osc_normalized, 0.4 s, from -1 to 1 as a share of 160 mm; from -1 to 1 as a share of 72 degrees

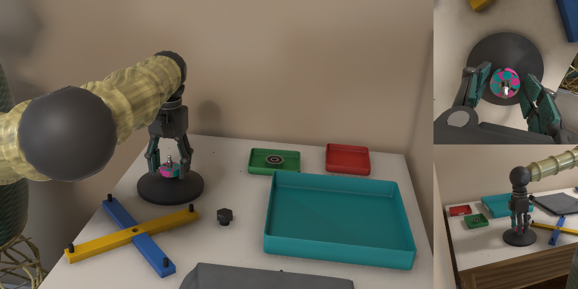R 544 -144 57, -1 0 -100, -91 42 1, 61. Base. Camera 442 -1163 614, 18 88 -44, 98 -20 1

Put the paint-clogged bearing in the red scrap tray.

[0.002, -0.001, 0.027, 0.000, 0.000, 0.000, 0.47, 0.000, 0.000, 0.000]
